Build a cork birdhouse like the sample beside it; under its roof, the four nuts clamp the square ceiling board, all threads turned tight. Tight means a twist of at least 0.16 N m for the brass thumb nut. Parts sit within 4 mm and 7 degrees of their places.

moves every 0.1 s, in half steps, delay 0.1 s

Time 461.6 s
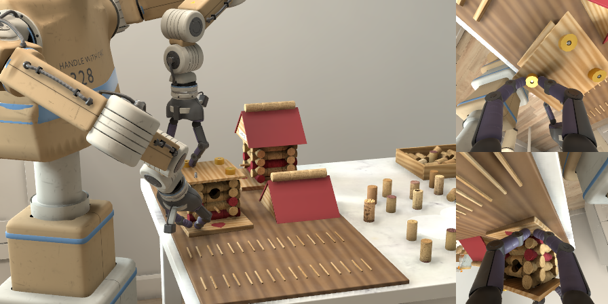C516 R479647636520575563405500530004t500489646i500510647e457569543 L474621667499600501575501434017t500517645i500484646e498525706

Rt500498501 L498498500498612500500
L498498500500614500500e500496498
L498498500500614498500
L498498500500612498500
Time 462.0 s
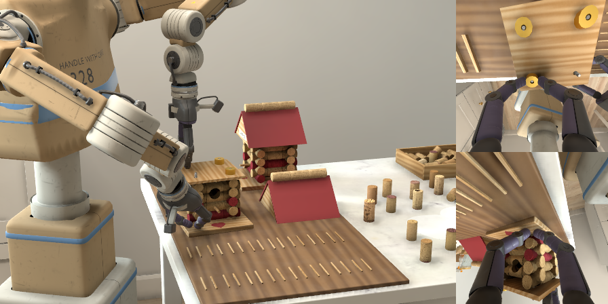C516 R479647636520575563405500530004t500489646i500510647e457569543 L474621667500600501502501400017t500517645i500484646e498525706

L498498500500612500500e500494502
Ri500501500 L498498500500612500500
Rt500498502 L498498500500612500500
L498498500500614500500
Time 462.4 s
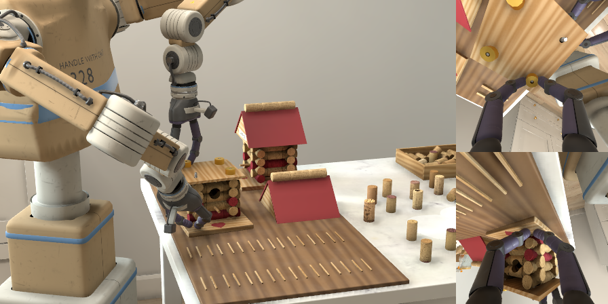C516 R479647636520575563405500530004t500489646i500510646e457569543 L474621667500600500428500431016t500517645i500484646e498524706

L498498500500614500500e501494504
L498498500500614500500
L498498500500614500500
Ri500499500 L498498500500604500500
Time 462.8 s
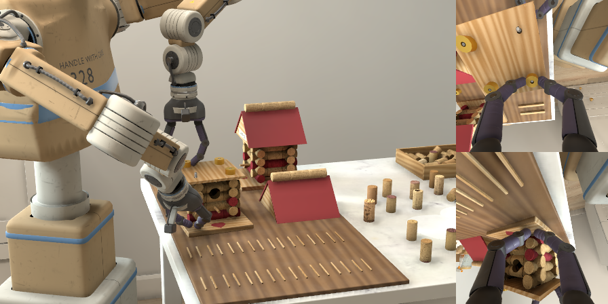C516 R479647636520575563405501530004t500490646i500511647e457569543 L474621667500600500400500508016t500517645i500484646e498523705

L498498500500568500500
hold
Rt500496501
L498498500500500500500
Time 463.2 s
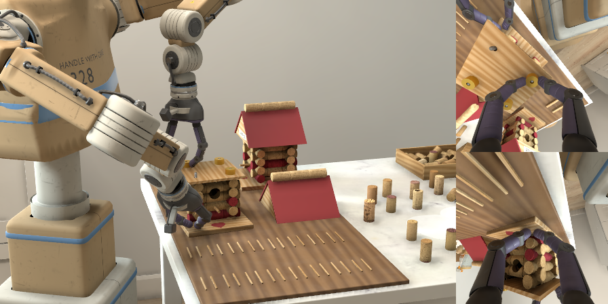C516 R479647636520575563405501530003t500490646i500509646e457569543 L474621667500600500411500546016t500517645i500484646e498524706

hold
Lt500491497i500514495
Ri500501500 Lt500497499i500505499
L498498500500498500500t500501500i500499500
L498498500500496500500t500503500i500497500
Ri500501501 L498498500500486500500t500504500i500497500
L498498500500450500500e500496502
